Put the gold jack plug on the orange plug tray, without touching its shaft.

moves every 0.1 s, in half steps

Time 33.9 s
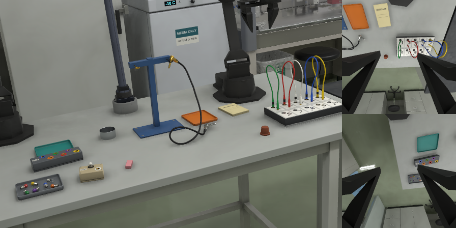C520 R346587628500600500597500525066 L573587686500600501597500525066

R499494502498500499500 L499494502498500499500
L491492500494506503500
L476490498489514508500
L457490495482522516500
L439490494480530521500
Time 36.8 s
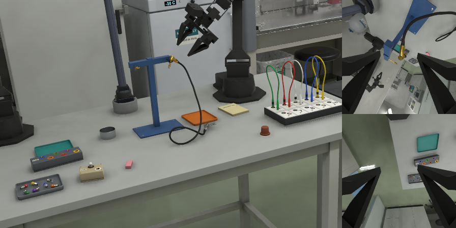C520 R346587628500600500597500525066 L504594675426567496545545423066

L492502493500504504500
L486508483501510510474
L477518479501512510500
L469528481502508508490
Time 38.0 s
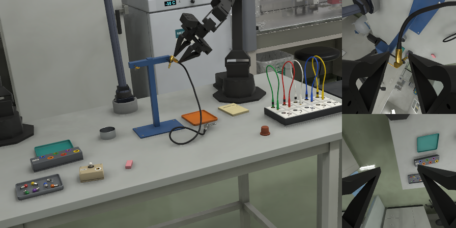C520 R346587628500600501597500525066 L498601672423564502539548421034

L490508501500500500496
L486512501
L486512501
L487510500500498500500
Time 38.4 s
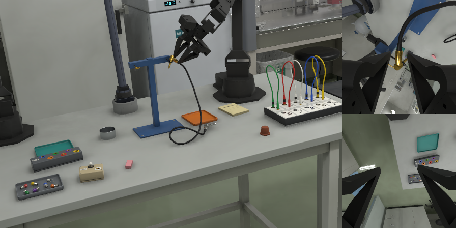C520 R346587628500600501597500525066 L497602672423564502539548421030

hold
hold
L497502501500500500470
L497500501
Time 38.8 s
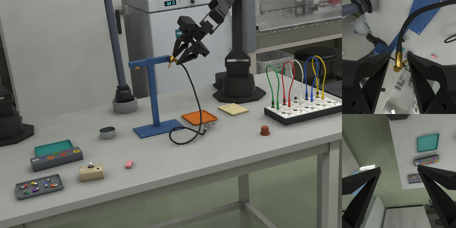C520 R346587628500600501597500525066 L496603672424564501539548421026

hold
L497500501
hold
hold
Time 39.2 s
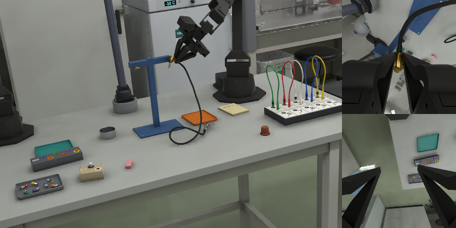C520 R346587628500600501597500525066 L496603672424565501539548421011

hold
hold
L499488502505500496500
L501478503509502491500
L504468505516502484500
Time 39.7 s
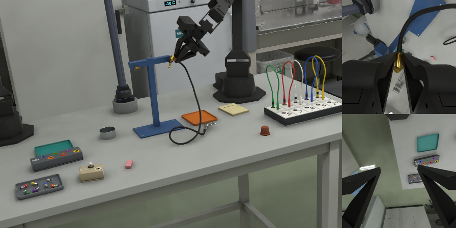C520 R346587628500600501597500525066 L496602673426567504541550423011

L507458508519504481500
L506452510522504480500
L508448511522504480500
L511444513519504478500
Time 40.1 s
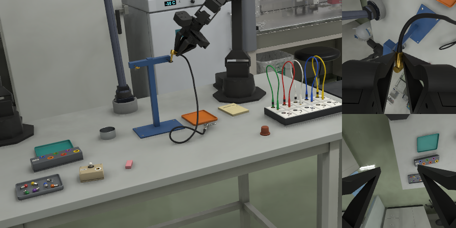C520 R346587628500600501597500525066 L498596674434574514546554430011

L523444517511506479500
L543456530496510478500
L565476540480514478500
L573502542467518477500
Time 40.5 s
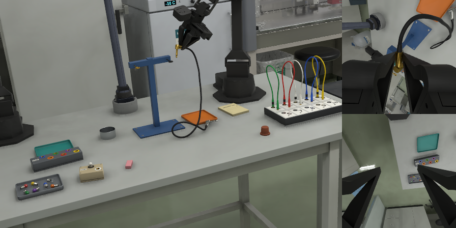C520 R346587628500600501597500525066 L504593678445581517549549428011

L575522543457520479500
L572548539458520477500
L571566536456520476500
L567576536457522474500
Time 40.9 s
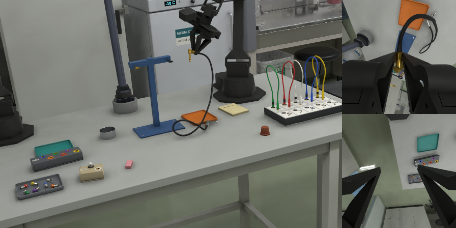C520 R346587628500600501597500525066 L515602683457590506544526414011

L561580535457524474500
L550582529457524474500
L539584524457524474500
L527590517457522474500
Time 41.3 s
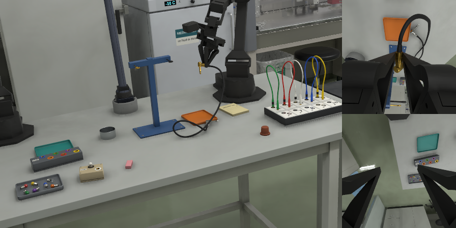C520 R346587628500600501597500525066 L523617687471595491535502406011

L515596510458520473500
L500606504459520471500
L488614498460520469500
L476614494459522471500
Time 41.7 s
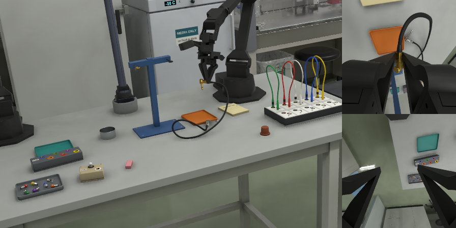C520 R346587628500600501597500525066 L524634687484595473525477406011

L471612491462524470500
L468600492467522473500
L470584493473520479500
L477560497481518485500
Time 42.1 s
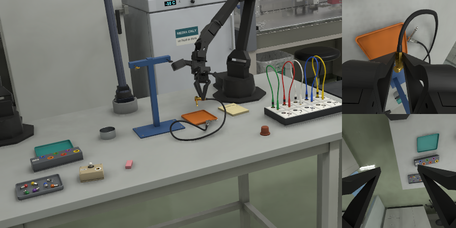C520 R346587628500600501597500525066 L520649686494590458513459410011

L482538499
L490520501494510494500
hold
hold
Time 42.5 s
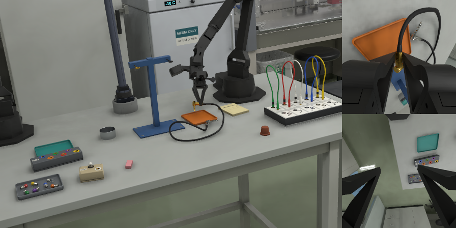C520 R346587628500600501597500525066 L518652686495589455507455411011

hold
L497520505501502498500
L495536509502502496500
L496544512
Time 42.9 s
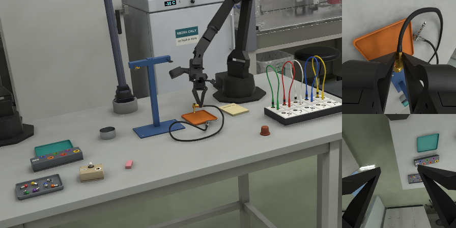C520 R346587628500600501597500525066 L518655686495589455507456411011

L495542509
L497536505499504497500
L498532504
L499522502
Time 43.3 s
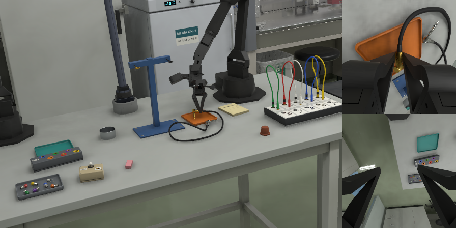C520 R346587628500600501597500525066 L518661687496589455506456411011

hold
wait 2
L497494496499500502500
hold
hold
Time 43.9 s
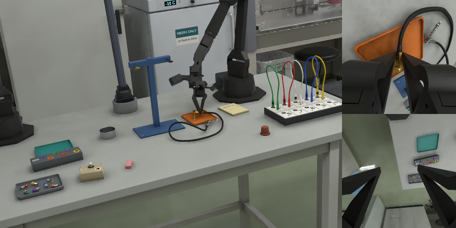C520 R346587628500600501597500525066 L518661687496589455505455411011

hold
L496494495499500502510
L496494495497500501508
hold
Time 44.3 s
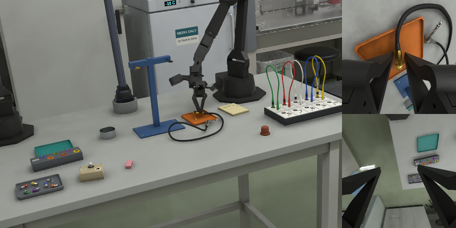C520 R346587628500600501597500524066 L518661687496589455505455411019

hold
L496492498499500502500
L498478504
L498456512499500502513
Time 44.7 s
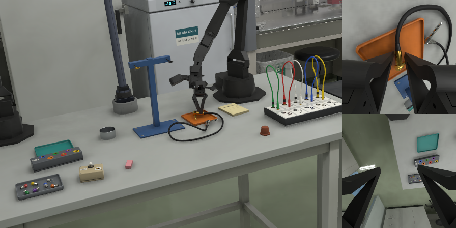C520 R346587628500600501597500524066 L518661688497590456505456410020

L495428518
L488406518496500507530
L487388520495500509500
L488378523497500510525
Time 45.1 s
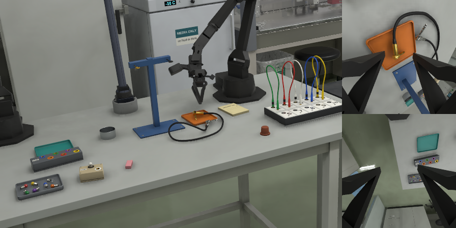C520 R346587628500600501597500524066 L519650691497590456505456410054

L492382523
L491396520
L492424514
hold
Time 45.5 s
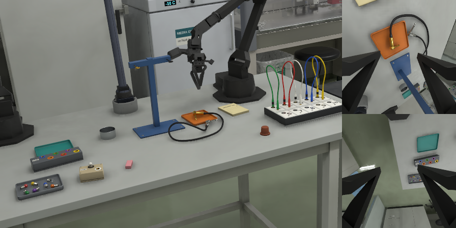C520 R346587628500600501597500524066 L519637695496590457506457410066

hold
hold
hold
hold
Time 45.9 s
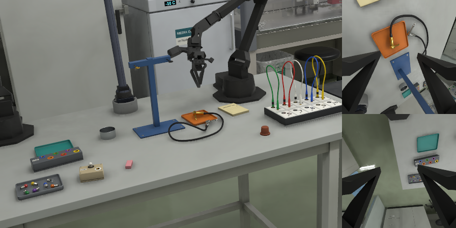C520 R346587628500600501597500524066 L518636695496590457506457410066

hold
hold
hold
hold
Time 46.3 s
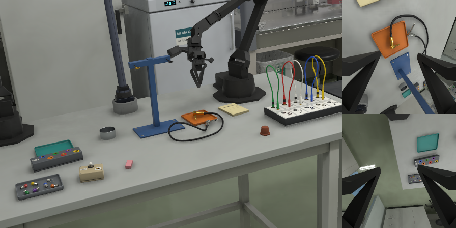C520 R346587628500600501597500524066 L518636695496590457506457410066

hold
hold
hold
hold
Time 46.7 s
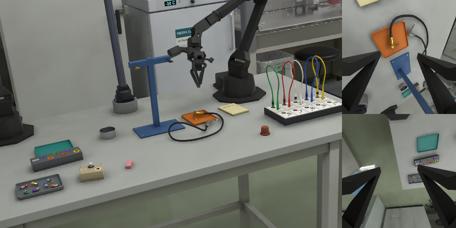C520 R346587628500600501597500524066 L518636695496590457506457410066

done
